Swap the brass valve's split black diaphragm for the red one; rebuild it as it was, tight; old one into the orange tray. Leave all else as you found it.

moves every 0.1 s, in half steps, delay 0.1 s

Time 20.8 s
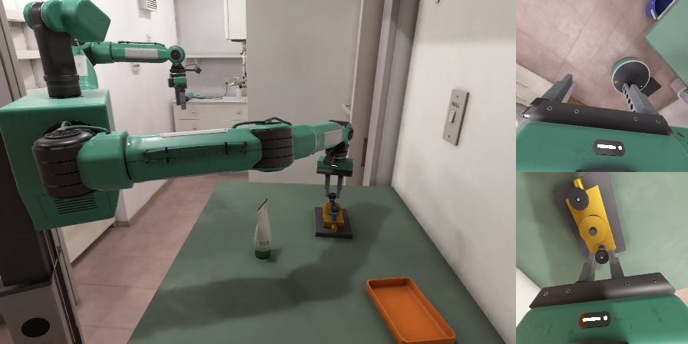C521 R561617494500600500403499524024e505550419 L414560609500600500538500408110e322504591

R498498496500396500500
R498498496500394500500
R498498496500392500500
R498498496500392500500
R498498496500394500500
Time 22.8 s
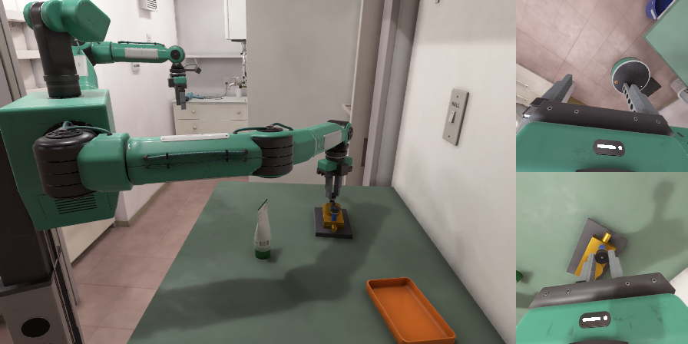C521 R561617494500600500574500567024e505554419 L414560609500600500538500408110e322504591

R498498496500392500500
R498498496500394500500
R498498496500394500500
R498498496498394500500
R498498496498392500500
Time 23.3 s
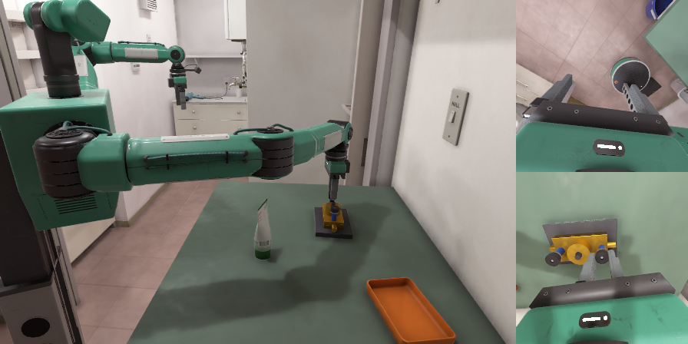C521 R561617494500600501493499600024e505554418 L414560609500600500538500408110e322504591

R498498496498400500500
R498498496498434500500
R498498496498468500510
R498498496498488500507
hold
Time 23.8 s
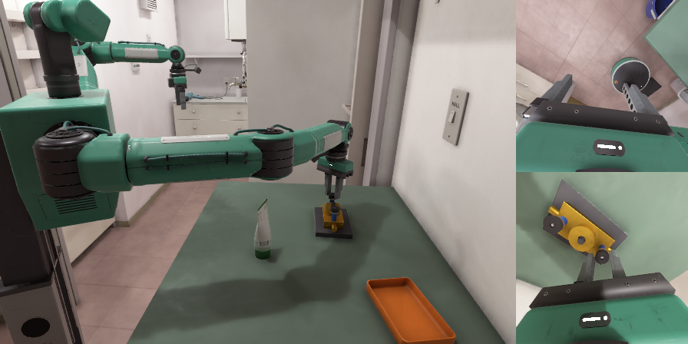C521 R561617493500600500435500576033e505554418 L414560609500600500538500408110e322504591

hold
R498498498500508500500
R498498498500546500500e497494510 Le508498503
R496498496500586500500
R498496496500604498500
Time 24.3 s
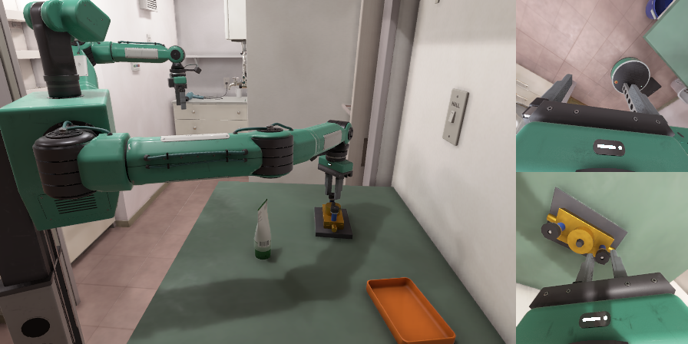C521 R561617494500600500455500589031e505554419 L414560609500600500538500408110e322504591

R498498498502606498500
R498498498502608500500
R498498496500608500500
R498498496500608500500
R498498498500606498500
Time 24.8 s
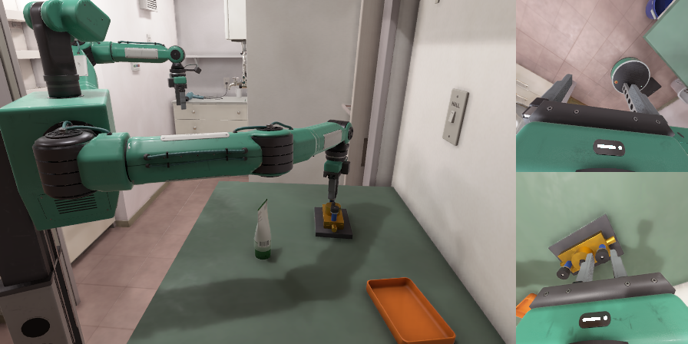C521 R561617493500600500560500580031e505553419 L414560609500600500538500408110e322504591

R496498498500608498500
R496498498500608498500
R498498496502608500500
R498498496502608500500
R498498496500606498500
